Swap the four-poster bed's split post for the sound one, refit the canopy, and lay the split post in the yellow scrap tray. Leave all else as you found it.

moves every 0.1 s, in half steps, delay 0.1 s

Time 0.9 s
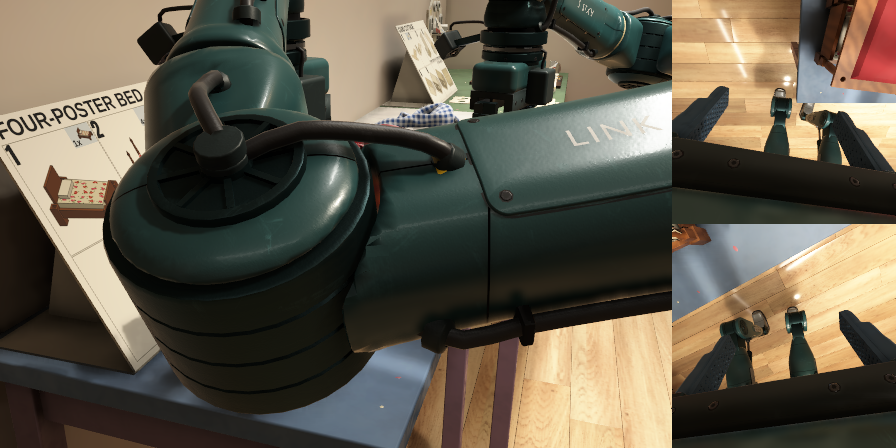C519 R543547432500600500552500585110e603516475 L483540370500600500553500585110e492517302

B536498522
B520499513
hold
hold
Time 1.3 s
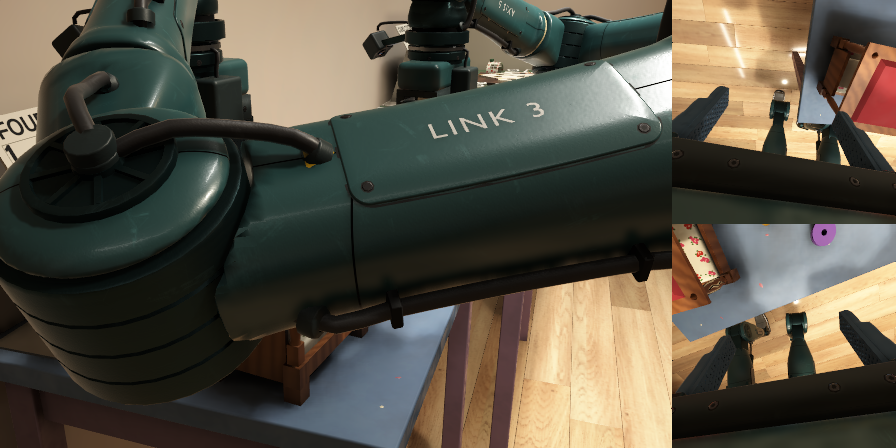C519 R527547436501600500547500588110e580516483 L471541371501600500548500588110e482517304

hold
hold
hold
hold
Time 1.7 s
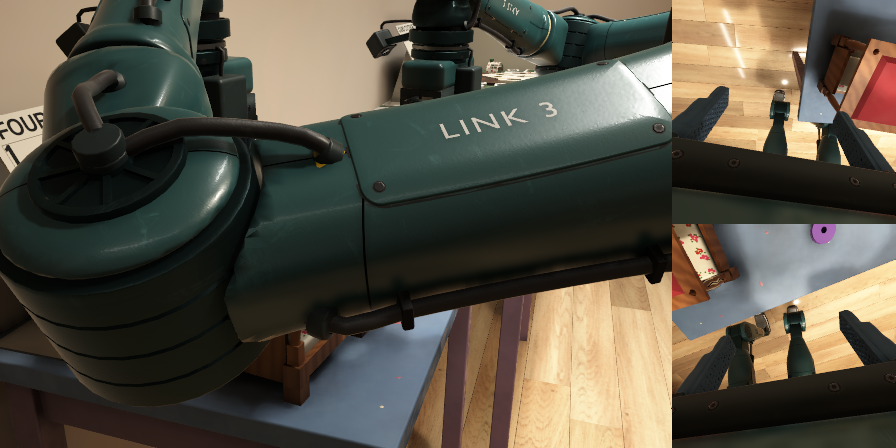C519 R528547435500600500547500588110e581516483 L472540371500600500548500588110e482517303

R499498506500506500460 L504498511500500500460
R497496516500514500460e509484506 L509498525500500500460e496490520
R496494526500524500460e516472512 L516498540500500500460e494476527
R495494532500530500500e522466513 L519496551500500500460e491462531
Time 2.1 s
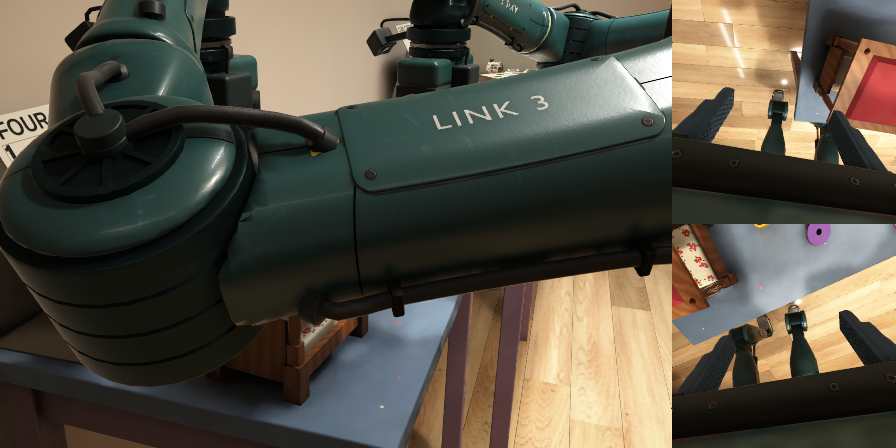C519 R527547438500600500553500585110e581515484 L473540374501600500548500588095e482516305

R494492536500532500500e522466513 L523494563500500500460e493454541
R491490539500534500500e522466511 L525492569e495452552
R491490539500536500460e521468509 L529492574e497452561
R491492541500538502460e513482505 L528494576e503450560
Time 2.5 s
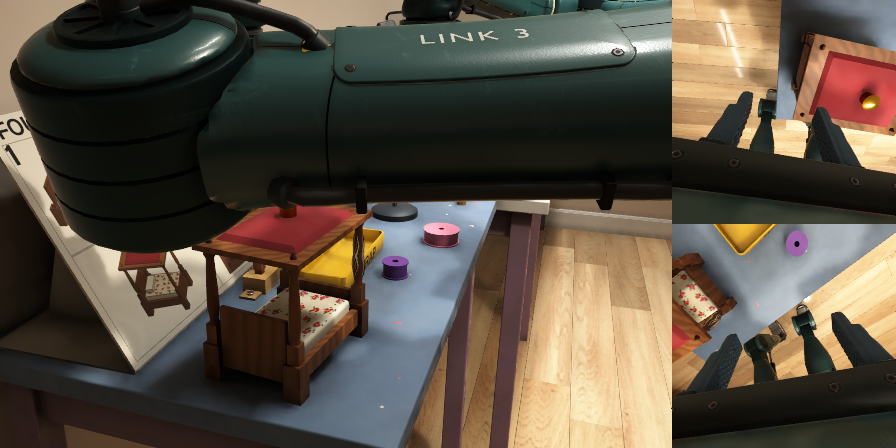C519 R526545445501600500572500569090e586508486 L478539387501600499548500588059e480507314

R493492539500536502460e517490506 L526494576502500500500e508454565
R493492539500536500460 L525494573
R492490537500534500467 L524494567502500502500
R493492533500532500500 L521496554
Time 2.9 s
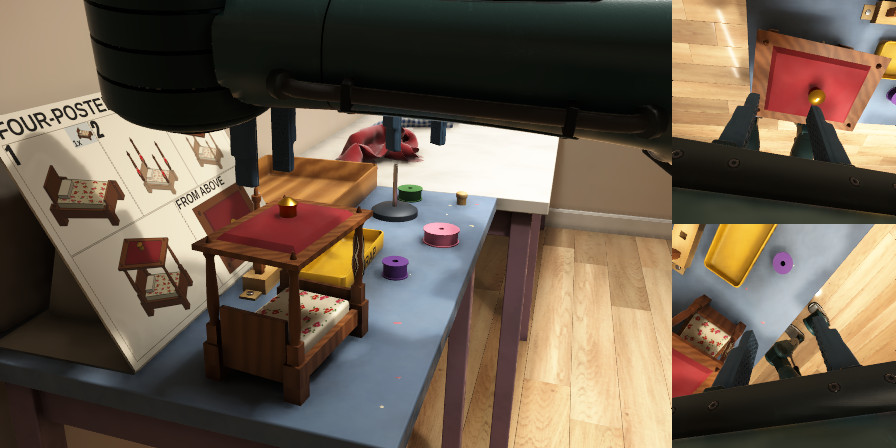C519 R524543453500600500588500548054e589505488 L483538403501600500548500588051e482499328

R496494528500524500500 L515496542
R498496520500516500500 L510496529
R498498510502508500500 L505498513
hold
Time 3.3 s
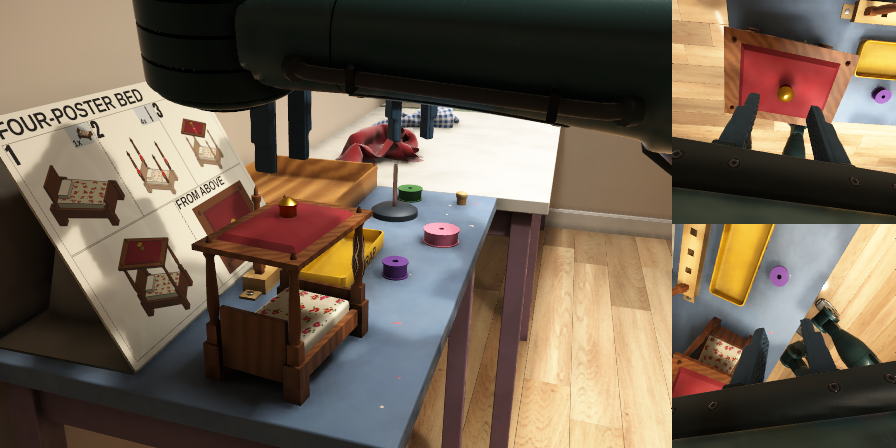C519 R523542459500600500594500533035e590505488 L486537411500600500548500588051e484498338

R500500500500500500500 L500500500
R500500500
L500502500500500500489
L500516498
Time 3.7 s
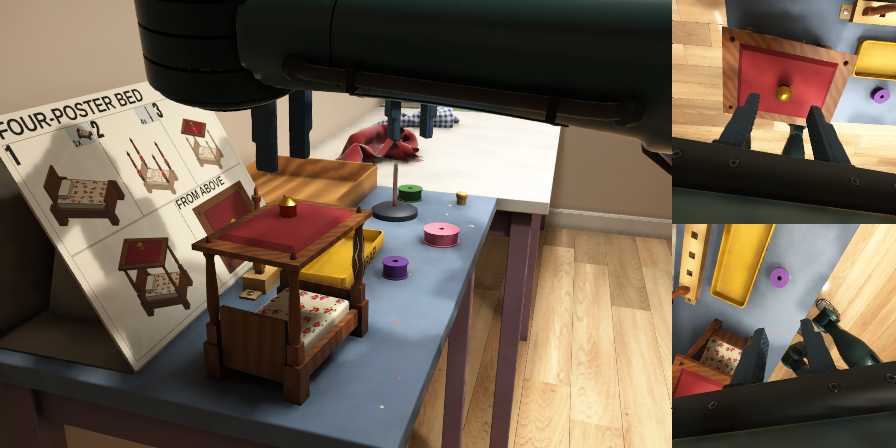C519 R523542459500600500595500532035e590504488 L486537411500600500548500588051e484498338

L502530498
L502544498
L502548500
L500544500
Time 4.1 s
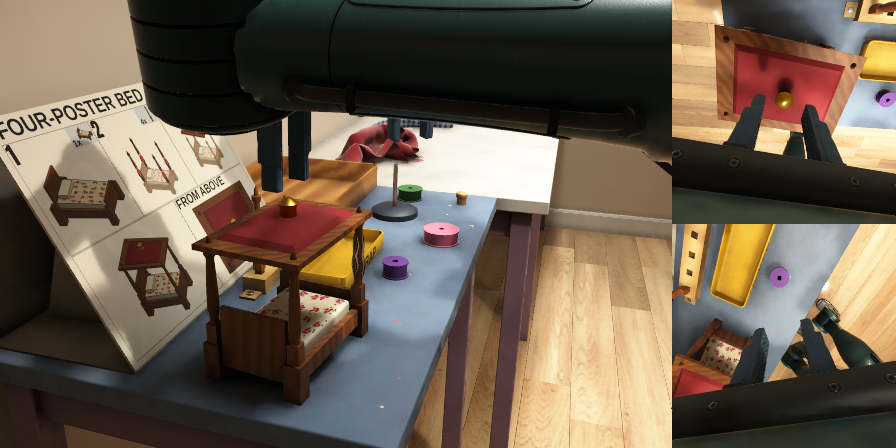C519 R523542459500600500595500533035e590505488 L487544411500600500548500588040e484501337

L500534500
L500520500
hold
hold
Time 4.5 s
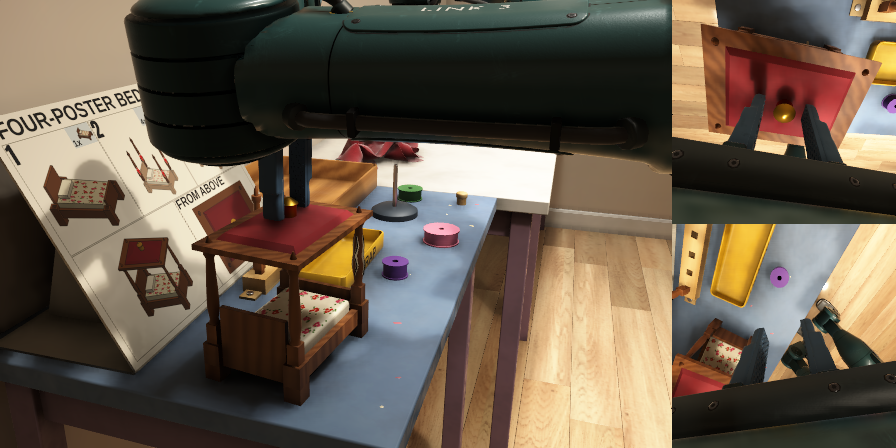C519 R523542459500600500595500533035e590505488 L487550411500600500548500588040e484505337

L500498500500500500472
hold
hold
hold
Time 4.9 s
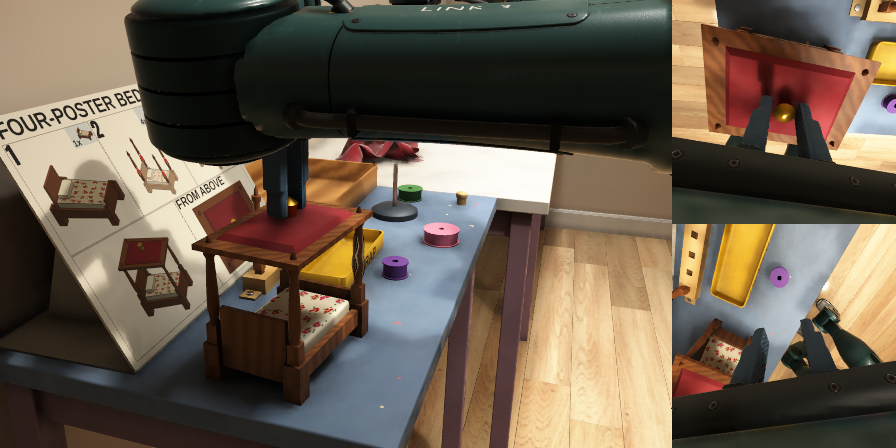C519 R523542459500600500595500533035e590505488 L487550411500600500548500588022e484505337

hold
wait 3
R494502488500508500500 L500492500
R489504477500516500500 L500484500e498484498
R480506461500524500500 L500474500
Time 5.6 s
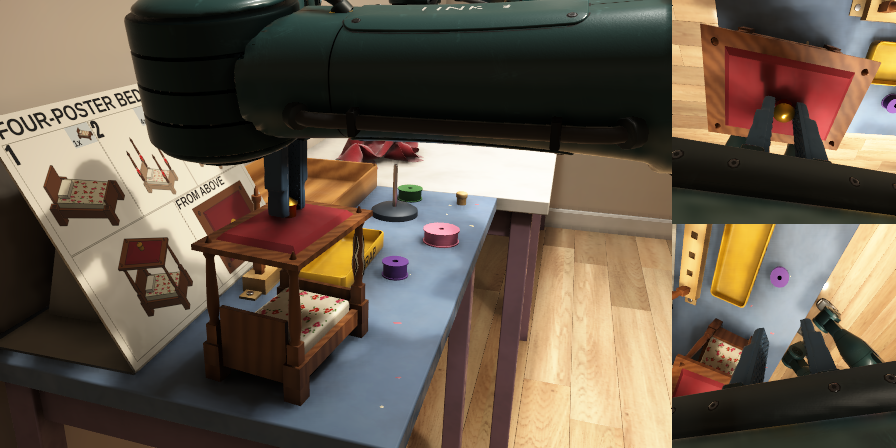C519 R523542458500600500595500531035e590505488 L487549411500600500548500588021e484505337

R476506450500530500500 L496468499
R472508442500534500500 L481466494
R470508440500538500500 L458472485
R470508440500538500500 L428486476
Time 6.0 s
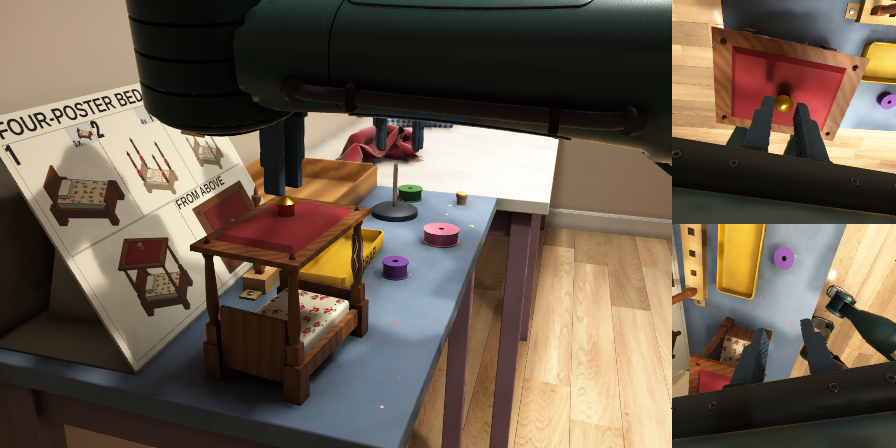C519 R519543450500600500599500514035e582505485 L486544411500600500548500588022e484501337

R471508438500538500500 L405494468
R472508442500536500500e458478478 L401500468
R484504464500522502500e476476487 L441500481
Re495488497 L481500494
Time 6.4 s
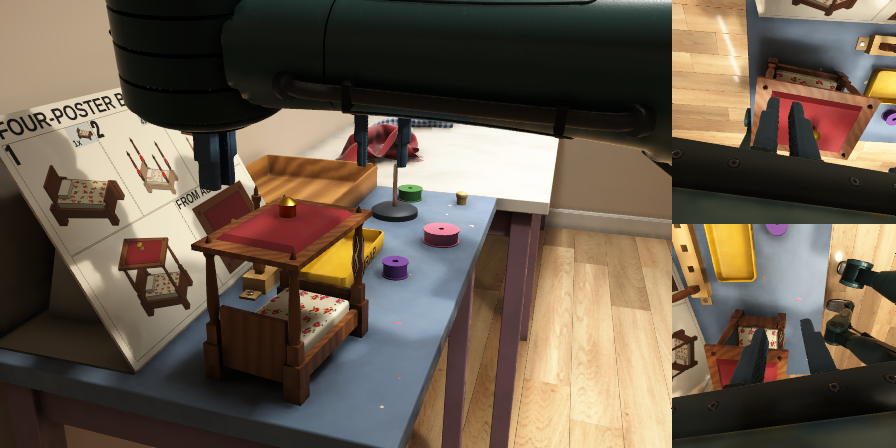C519 R512545436501600501599499483035e571504479 L468541405500600500548500588012e483500332

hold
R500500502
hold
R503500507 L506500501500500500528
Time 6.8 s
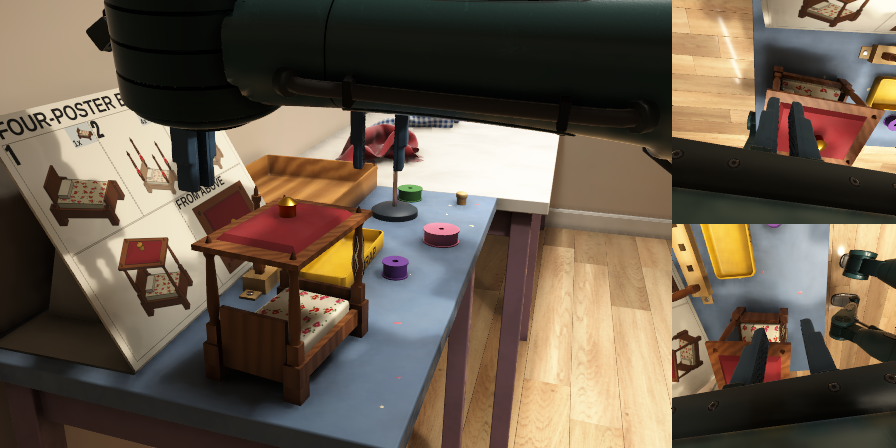C519 R511545434500600500598500480035e571503479 L465541404500600500548500588012e483499332

R512498521 L517498506
R520496539 L536496512
R530494558 L555496519
R533494563 L567496523
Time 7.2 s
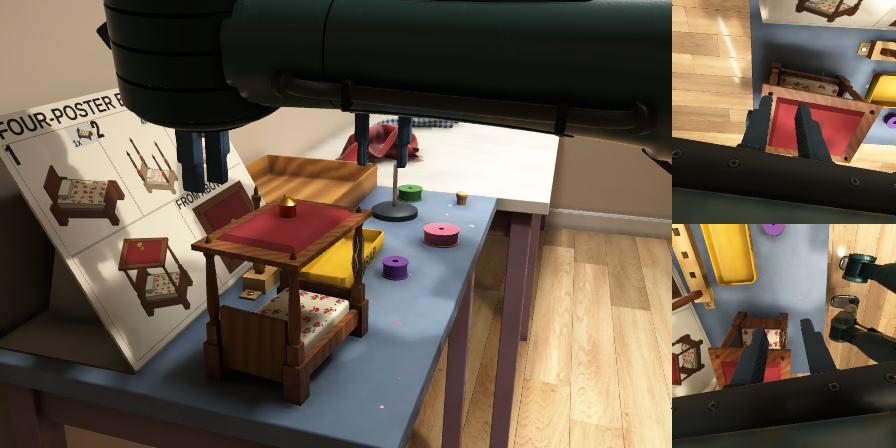C519 R513545438499600500598501480035e574503481 L469541405500600500548500588030e483499333

R527494553 L570494524
R517496535 L565494521
R509498516 L548498515
R503500505 L531498509
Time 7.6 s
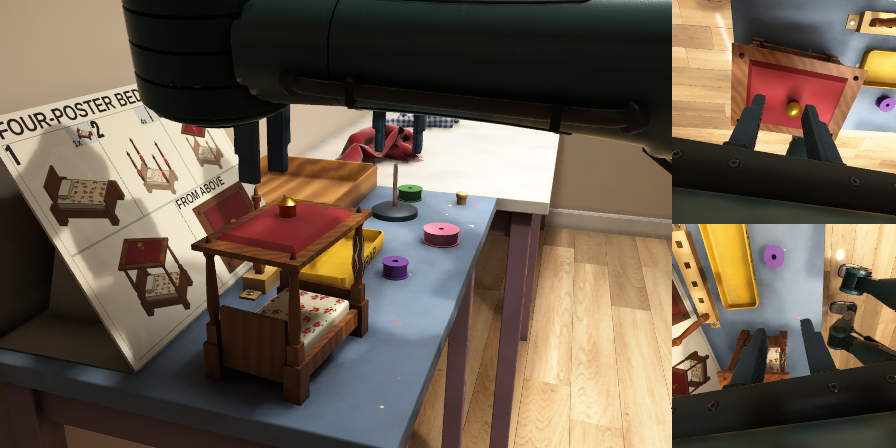C519 R519544449499600500598501480035e584503486 L483540410500600500548500588040e484500336

L515500505
hold
L500500500
hold
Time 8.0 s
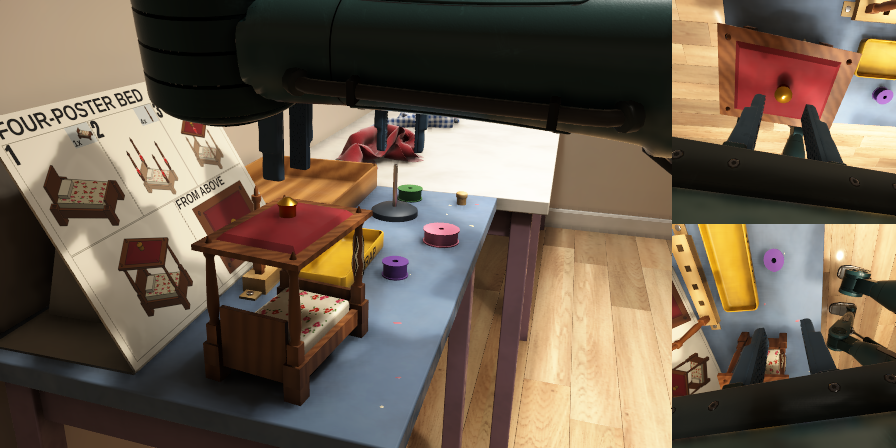C519 R519544450500600500598500480035e584503486 L487539411500600500548500588040e484500338

L498504500500500500496
L498518500
L498532498
L498542498
L498544498e497514493
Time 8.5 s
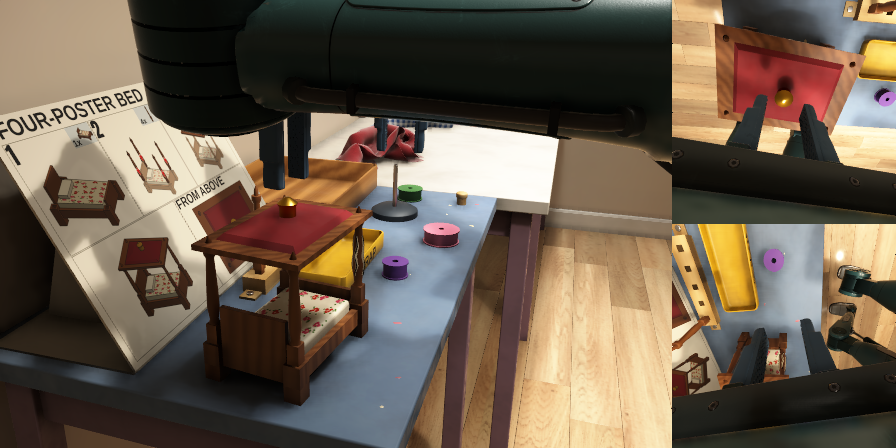C519 R519544450500600500598500480035e584503486 L487543411500600500548500588036e484502337

L498538500
L500528500
L500514500
hold
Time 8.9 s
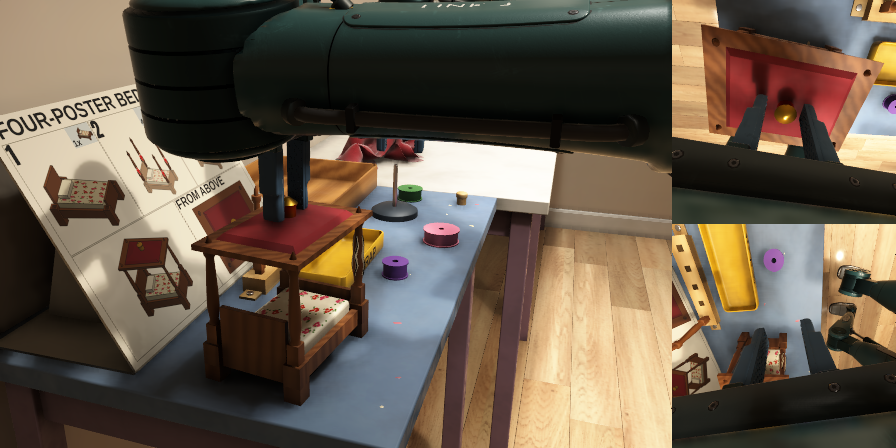C519 R519544450500600500598500480035e584503486 L487551411500600500548500588036e484505336

L500504500500500500473
hold
hold
hold
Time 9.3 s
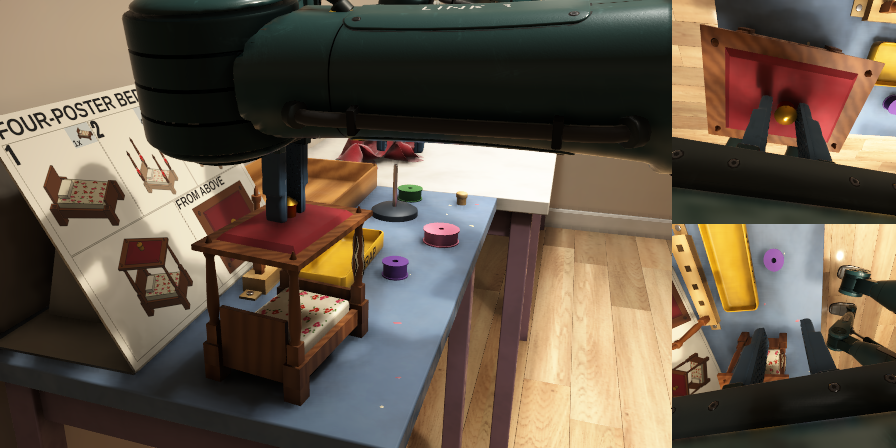C519 R519544450500600500598501480035e584503486 L487551411500600500548500588022e484505336

hold
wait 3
R497500497500502500500 L500498500
R495502493 L500488500
R495502487500504500500 L500474500
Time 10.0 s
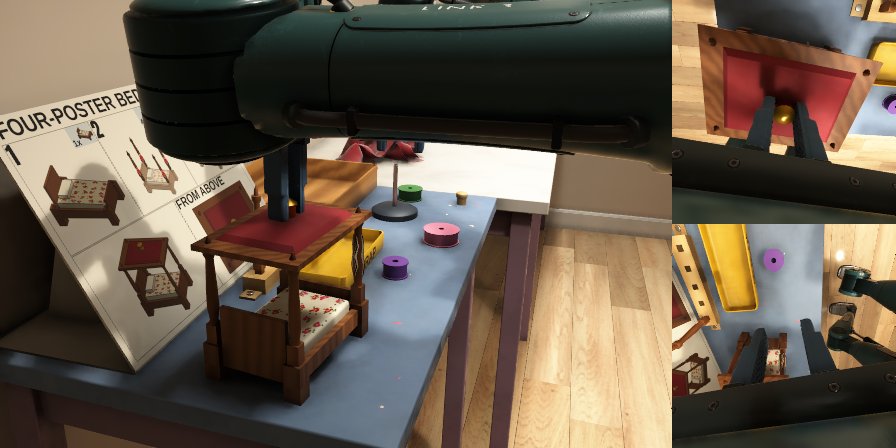C519 R519544450500600500598501479035e584503486 L487551411500600500548500588021e484505336

R493502484500504500500 L496466499
R490502479500504500500 L479466493
R489502477500506500500 L456472484
R488504473500508500500 L428482476
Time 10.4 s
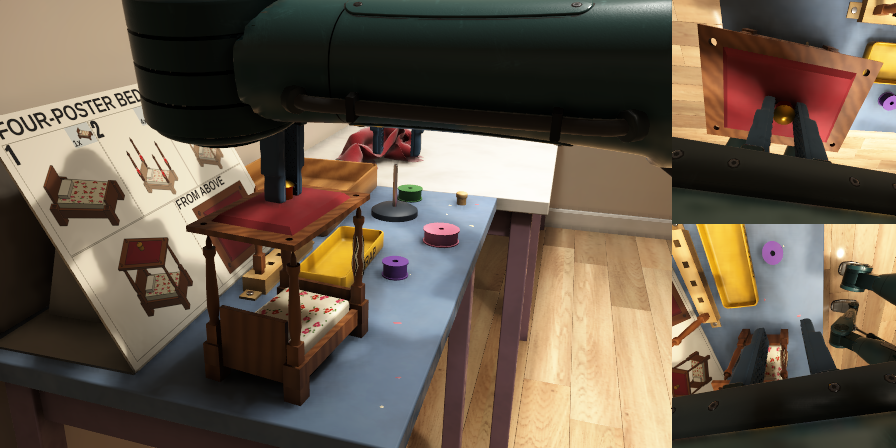C519 R517544446500600500597501477035e581503485 L485545410500600500548500588021e484502336

R486504472500508500500 L405492468
R483504467500508500500 L399498467
R481504465500508500500 L401498468
R482504463500510500500 L422498474
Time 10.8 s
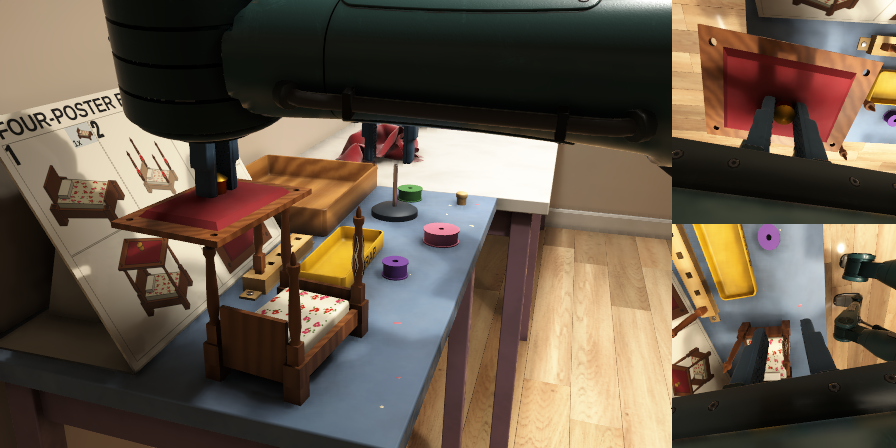C519 R515545440500600500596500471035e576503482 L467542404501600500548500588021e483501332

R483504465500510500500 L447498482
R483504465500510500500 L475498492
R483504465498508500500 L492498498
R485504468498508500500
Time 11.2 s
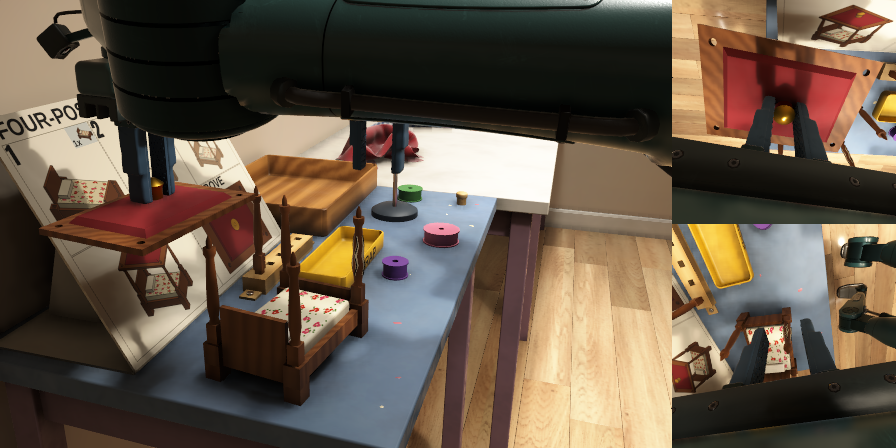C519 R511546433500600501594500465035e570503478 L455542400500600500548499588021e482500331

R486504470500508500500
R487502475500508500500
R489502477500506500500
R490502479500504500500
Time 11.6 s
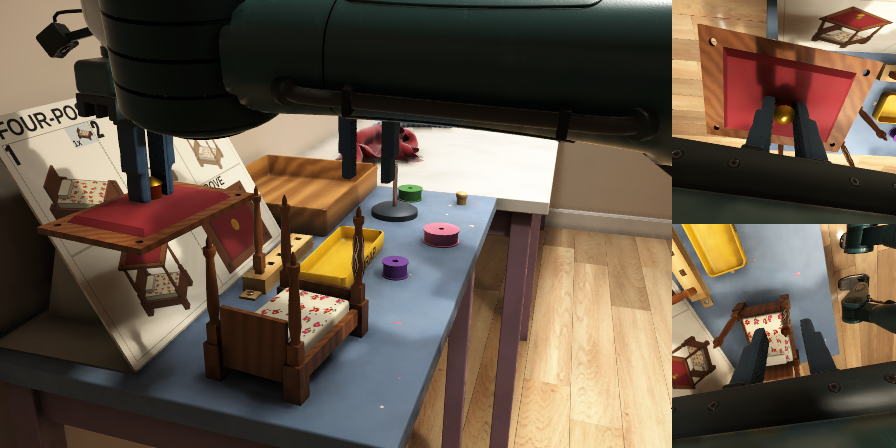C519 R508546426500600500591500459035e564504474 L455542401500600500548500588021e482500332

R491502484500504500500
R494502488
R495500493500502502500
R497500495
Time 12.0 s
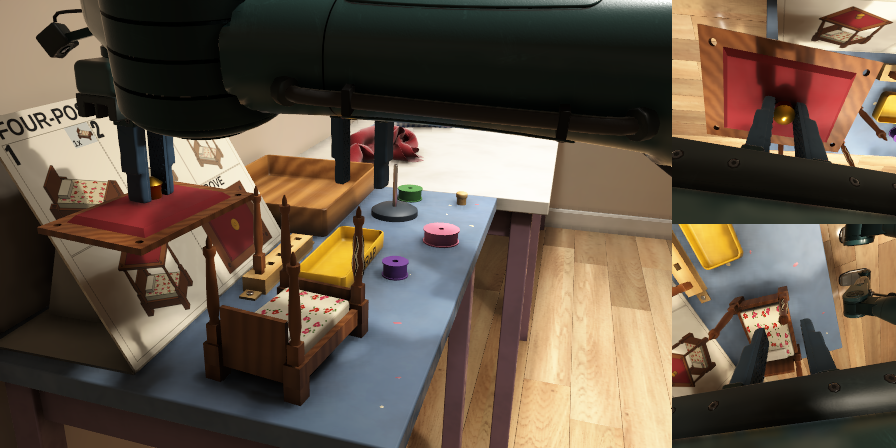C519 R506547423501600500590500457035e562504472 L455542401500600500548500588021e482500332

hold
hold
hold
R502518500500500500495
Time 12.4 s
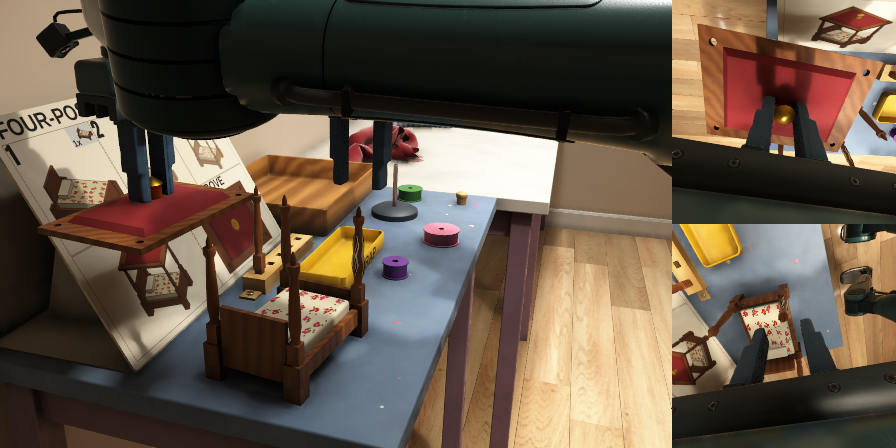C519 R506547422500600500590500456035e561504472 L455542401500600500548500588021e482500332

R502540500
R500566502
R500580502
R500582502
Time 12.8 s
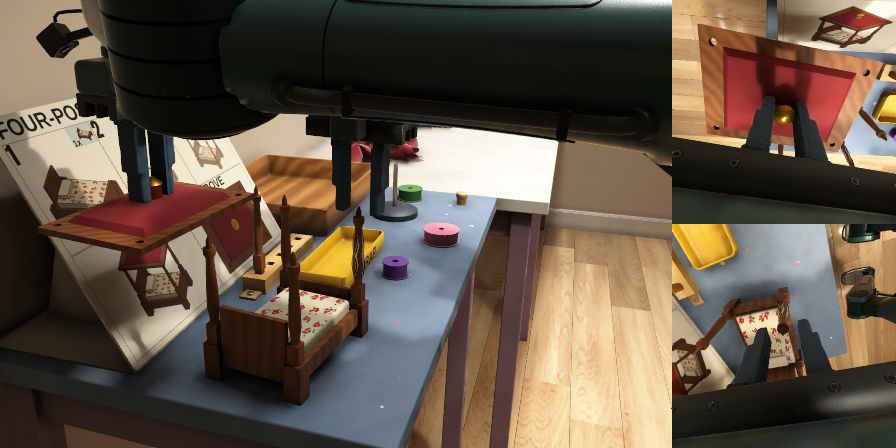C519 R506557422500600500590500456030e562507472 L455542401500600500548500588021e482500332

R500570502
R500556500500500500500
R500542500
R500522500
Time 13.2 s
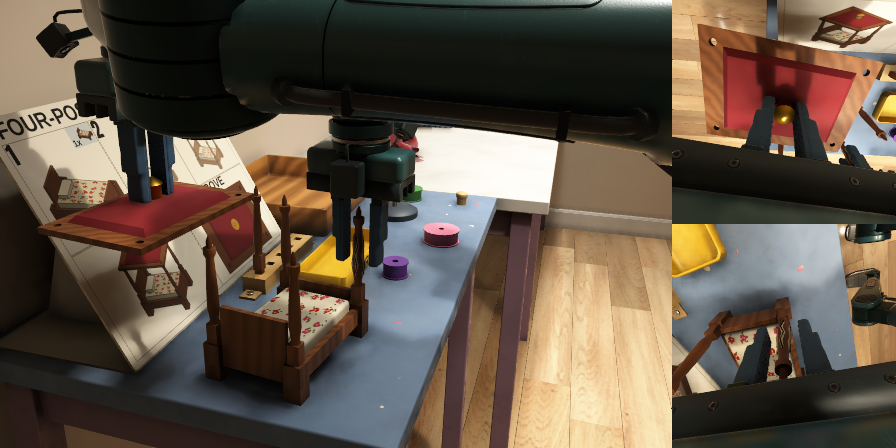C519 R506571423500600500590500456030e563515472 L455542401500600500548500588021e482500331

hold
hold
R500500500500500500470
hold
hold
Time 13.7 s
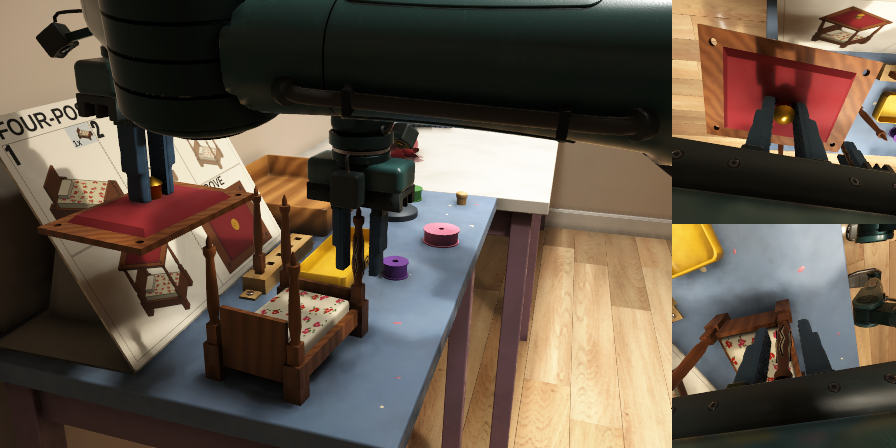C519 R506572423500600500590500456030e563516472 L455542401500600500548500588021e482500331

hold
hold
hold
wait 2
R500488500
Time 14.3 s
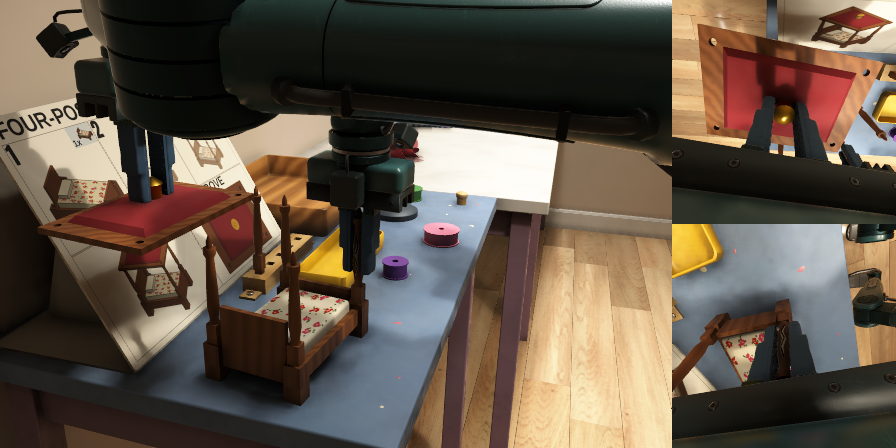C519 R506572423500600500590500456012e563516472 L455542401500600500548500588021e482500331

R500474500
R500460500
R499456504
R493460523500498502500
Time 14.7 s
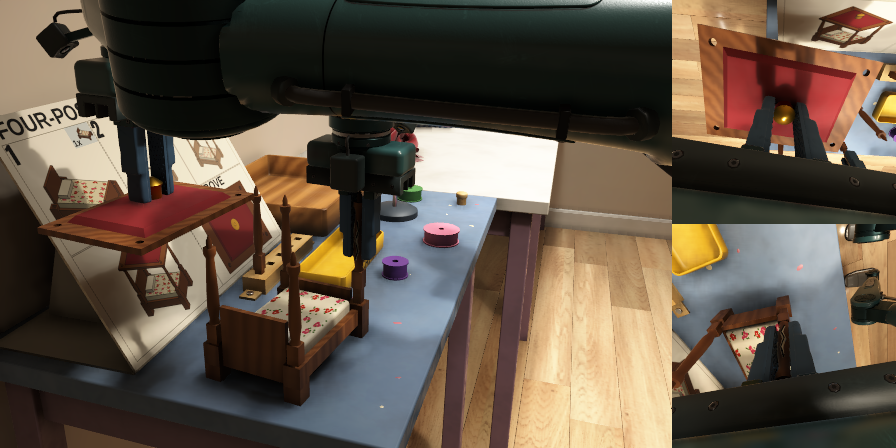C519 R506566423500600500590500456012e563514472 L455542401500600500548500588021e482500332

R486472546497496503500
R478488573496496507500
R469502591496494509500
R460510598496492509500
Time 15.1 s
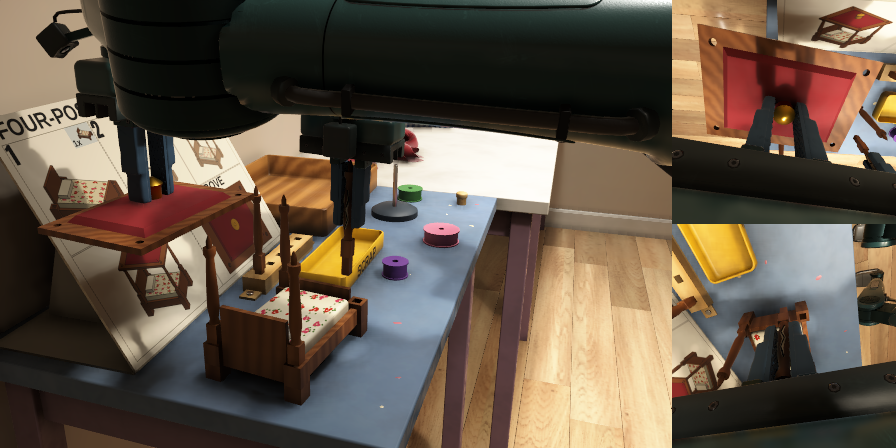C519 R502562434496600498591503459012e566511475 L455542401500600500548500588021e482500331

R450510595496492509500
R439510589497494512500
R433508581497494512500
R434510567497492512500
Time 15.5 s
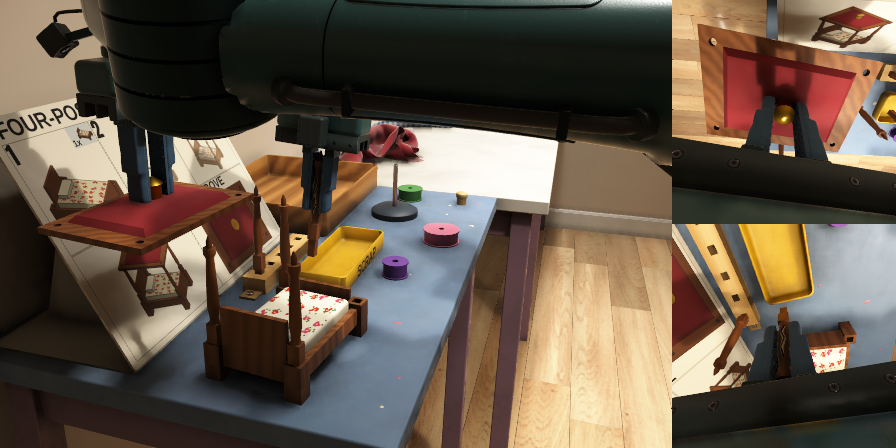C519 R493564451491599495593507463012e569512478 L455542401500600500548500588021e482500331

R441512554498494510500
R456518533499496506500
R470520514
R485516503
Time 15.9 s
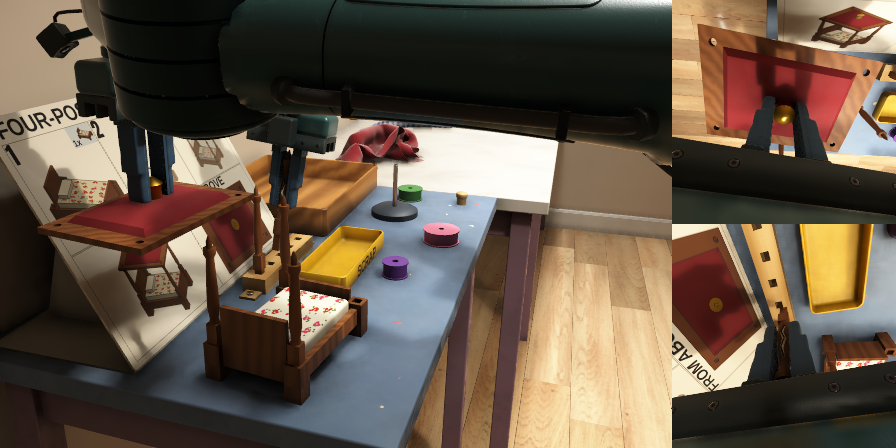C519 R480567463485599492594511467012e564513473 L455542401500600500548500588021e482500331

R494506499
hold
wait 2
R500500500
R498504500
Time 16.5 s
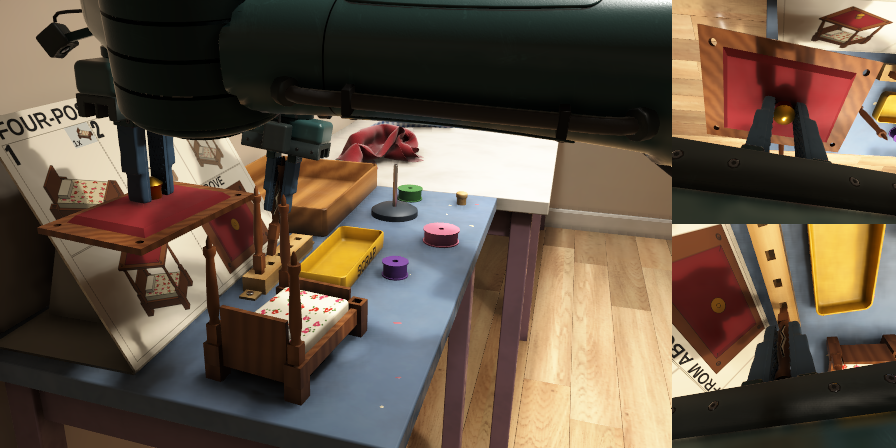C519 R479568463485599492594512467012e562514472 L455542401500600500548500588021e482500332

R494508499
R494510499
R496510499
R498510500
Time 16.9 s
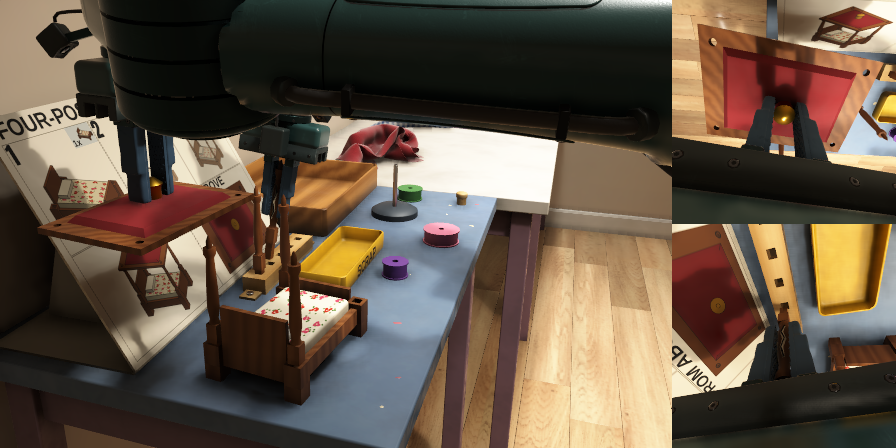C519 R478570463485599492594512467012e561514471 L455542401500600500548500588021e482500332

R500510500
R500508500
R500508502
R500508500
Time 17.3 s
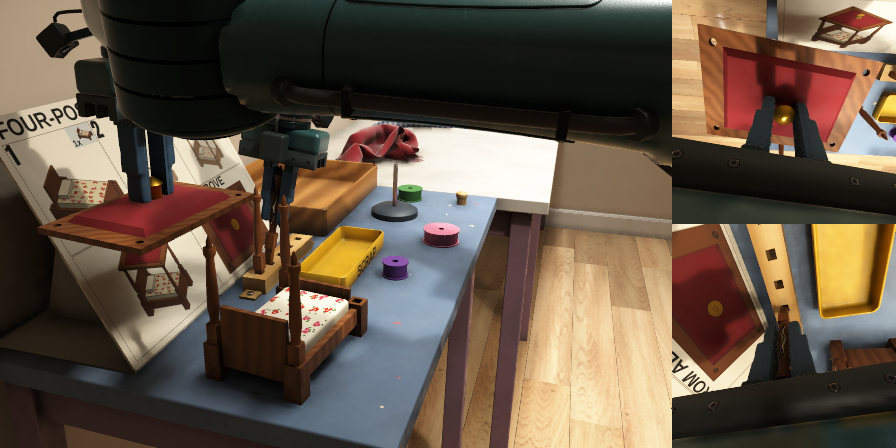C519 R478572463485599492594512467012e561515471 L455542401500600500548500588021e482500332

R500500500
hold
hold
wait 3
R503500503
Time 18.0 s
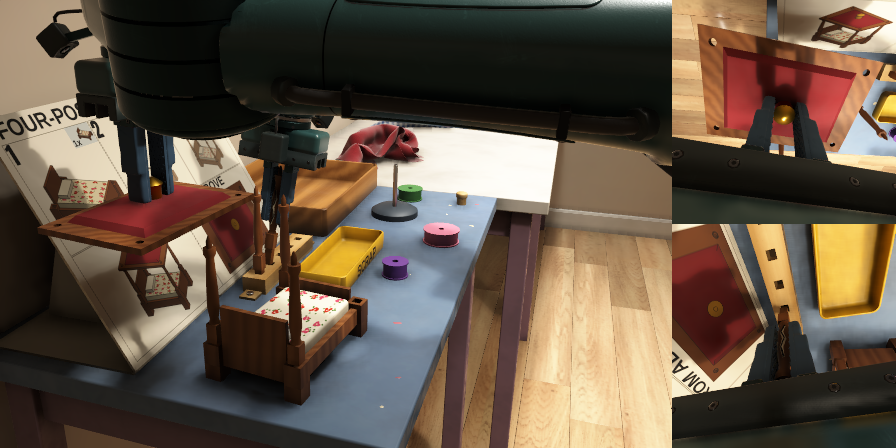C519 R477572463485599492594512467012e561515471 L455542401500600500548500588021e482500331

R505500503
R505500503
R504500501
R500502500503500497500
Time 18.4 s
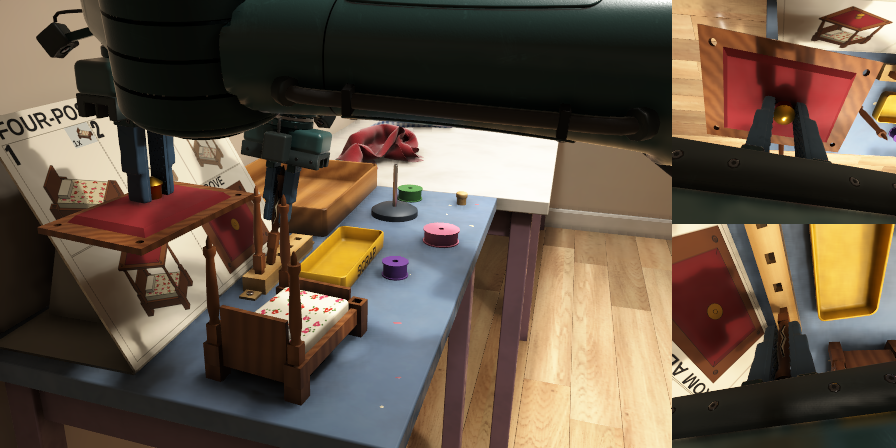C519 R478572464485599492594512467012e562515471 L455542401500600500548500588021e482500331

R497502497505500489500
R493504496507500485500
R491506496507500485500
R491506496507500485500
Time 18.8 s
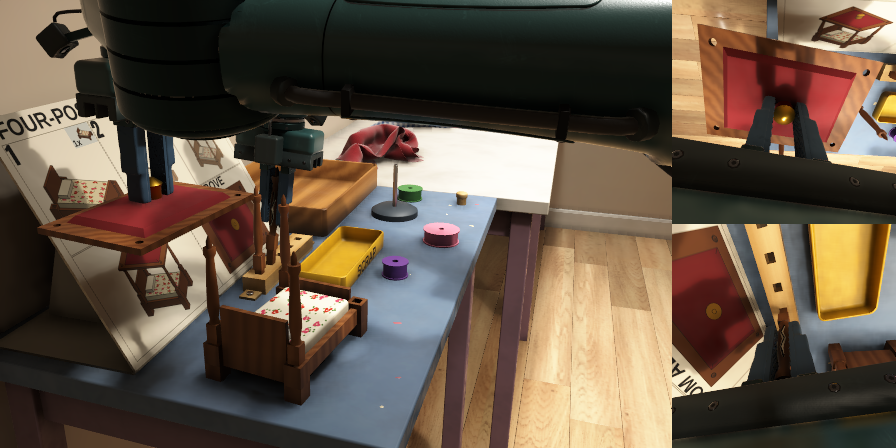C519 R477572463492600496594506467012e558514468 L455542400500600500548500588021e482500331

R491506494507500485500
hold
hold
hold
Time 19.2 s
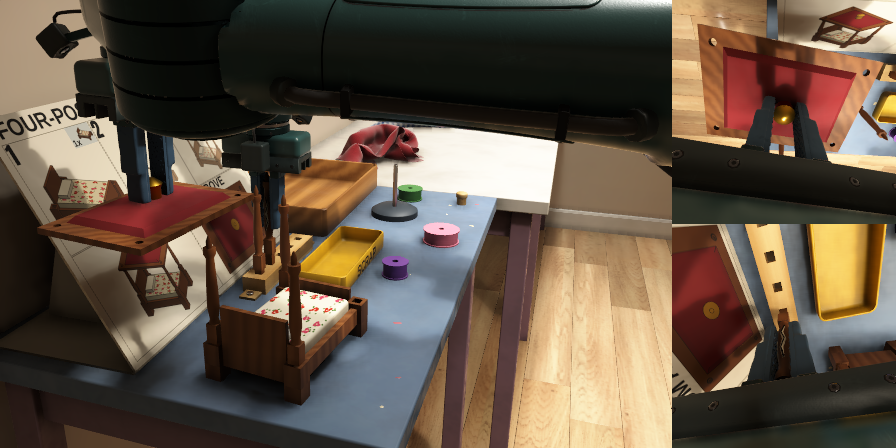C519 R476573462500600500594500467012e551513460 L455542401500600500548500588021e482500332

R498508500
R498516500
R500516500
R500510500498500500516
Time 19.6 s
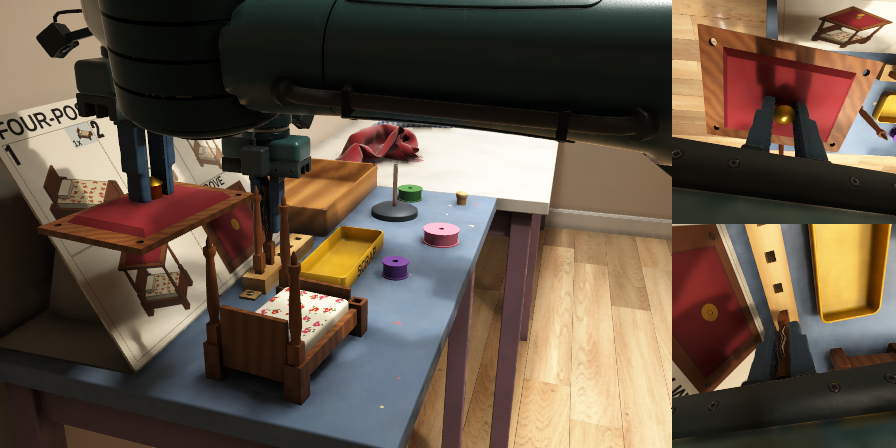C519 R476575462500600500594500467012e551514459 L455542401500600500548500588021e482500332

hold
R500502500500500500500
hold
R498500498
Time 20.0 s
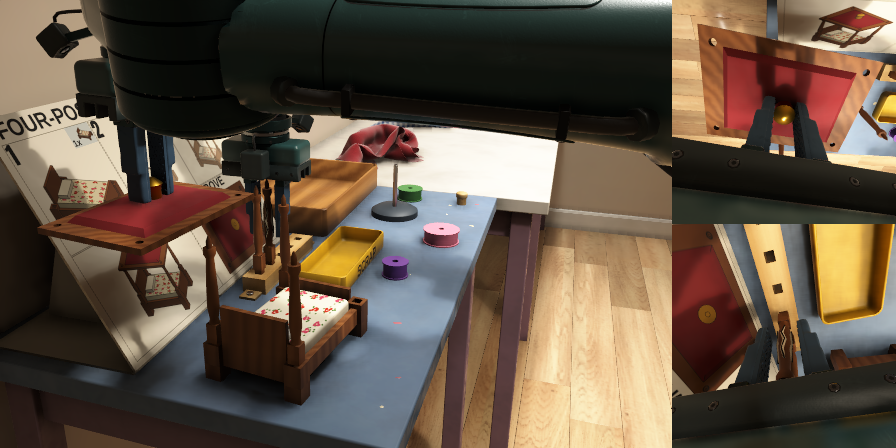C519 R476576462500600499594500467028e551514459 L455542401500600500548500588021e482500331

R494498482
R489498467
R488498462
R489498469
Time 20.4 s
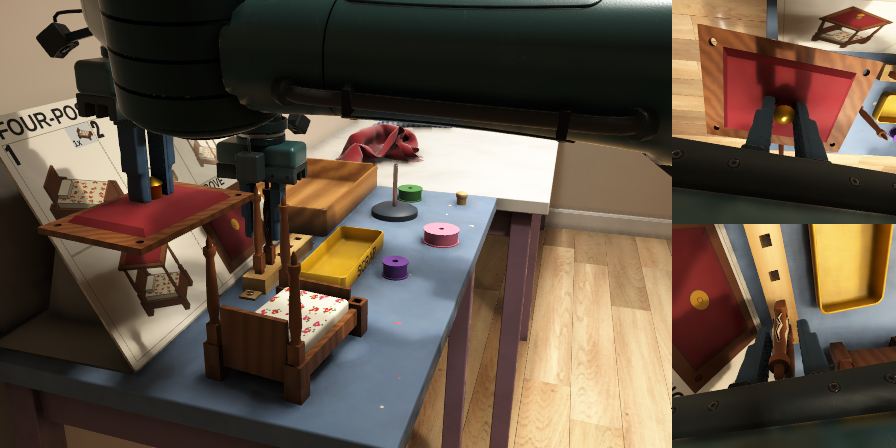C519 R474576459500600499594500467028e550514458 L455542401500600500548500588021e482500332

R492498480
hold
hold
R502500502500500500472
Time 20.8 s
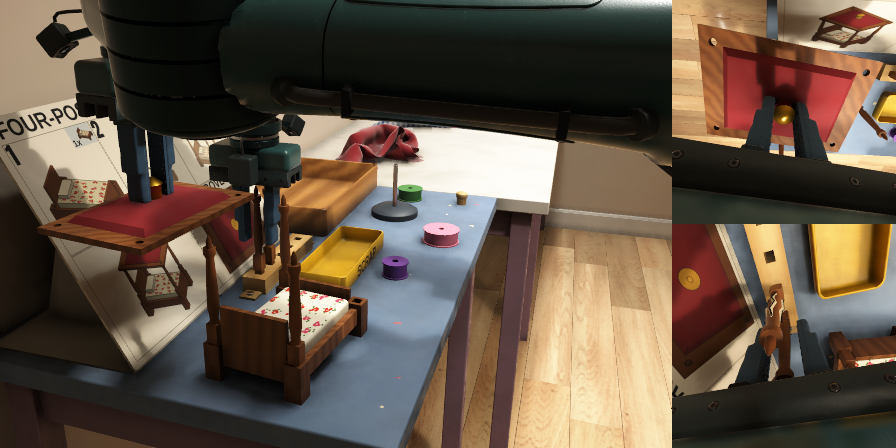C519 R473575454500600500594500467028e548514455 L455542401500600500548500588021e482500332

hold
R500500500
hold
hold
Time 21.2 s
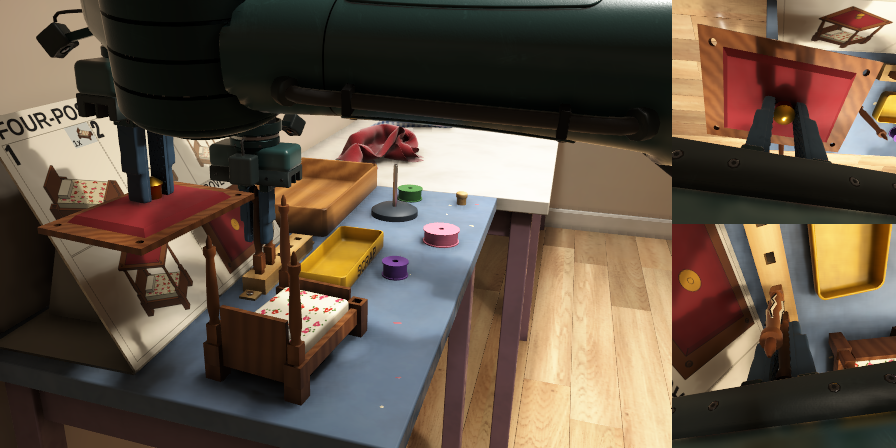C519 R473575455500600500594500467012e548514455 L455542401500600500548500588021e482500332

hold
R500490500
R500478500
R500464500
R502456498
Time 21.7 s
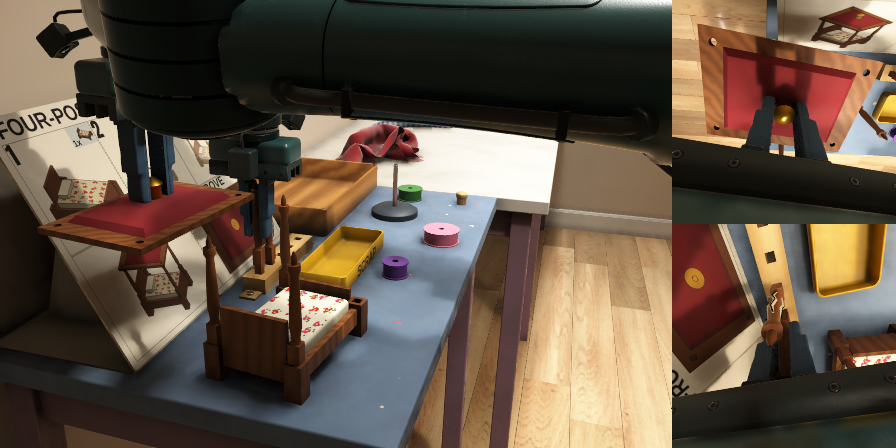C519 R473573455500600500594500467012e548513456 L455542401500600500548500588021e482500332

R510448492
R520448482498502502500
R540462466497504505500
R560484450496506507500
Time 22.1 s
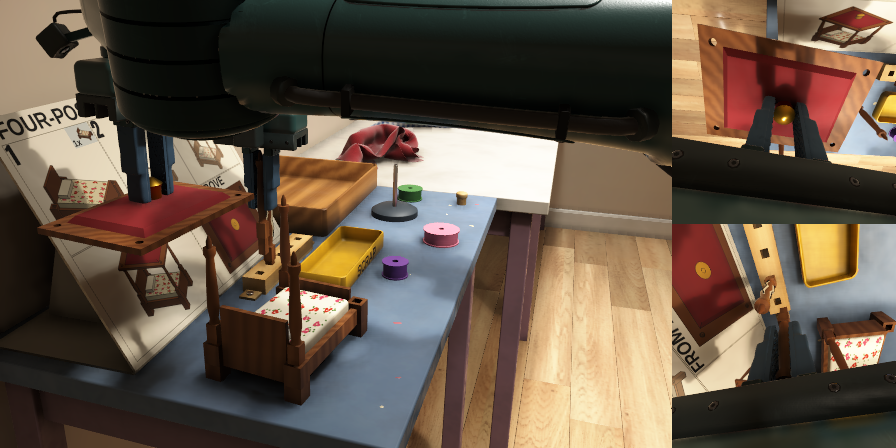C519 R476562452499600499594501466012e551509460 L455542401500600500548500588021e482500331

R573494440496506509500
R578496435496508509500
R583498432496508509500
R581498430494508509500
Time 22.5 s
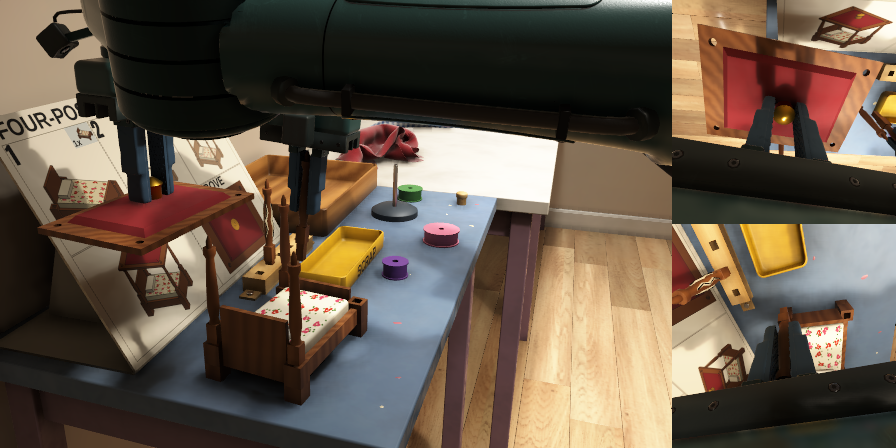C519 R491561440491600497592507462012e563510473 L455542401500600500548500588021e482500332

R576498433494508509500
R568500442494506507500
R547508455497504505500
R523518468
